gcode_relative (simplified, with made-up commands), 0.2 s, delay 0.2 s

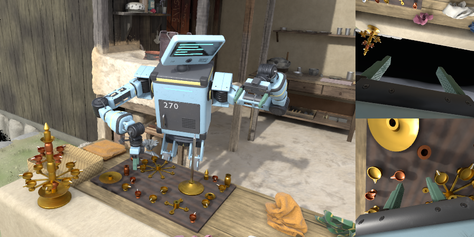R 451 -140 102, 0 0 -100, -97 -22 0, 54. L 465 408 535, 74 -34 -57, 42 91 -1, 110. Base. Camera 1765 412 900, -91 -23 -34, -26 96 5

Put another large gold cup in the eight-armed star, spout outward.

T1 G91 G1 X41.7 Y-3.7 Z-3.2 A0.1 B-0.1 C-7.6 S54.3
